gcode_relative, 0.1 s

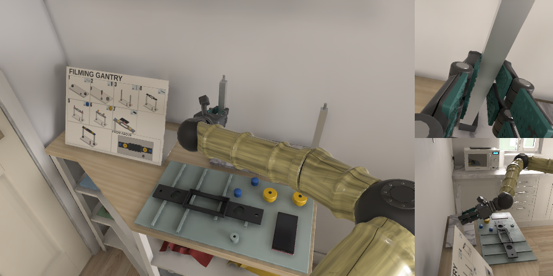R 888 146 179, 90 22 -39, 22 -98 -5, 19. Camera 232 -277 765, 61 44 -66, 56 -83 -5

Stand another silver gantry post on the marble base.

G91 G1 X2.0 Y0.0 Z0.1 A-0.5 B-1.0 C0.6 S0.0
